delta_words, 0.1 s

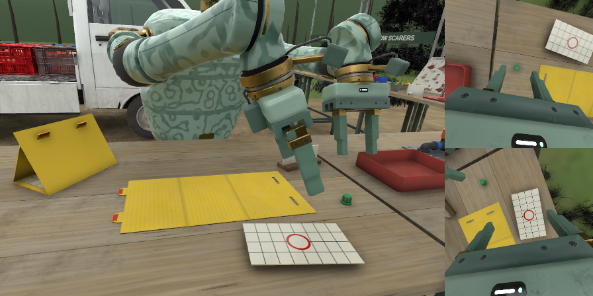R 119 162 365, 43 90 2, 6 -1 -100, 110. L 265 176 488, 8 93 -36, -98 1 -18, 51. Base. Camera 294, 2 36 93, 100 -5 0

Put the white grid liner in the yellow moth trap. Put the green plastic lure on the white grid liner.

L right 0 B506500502
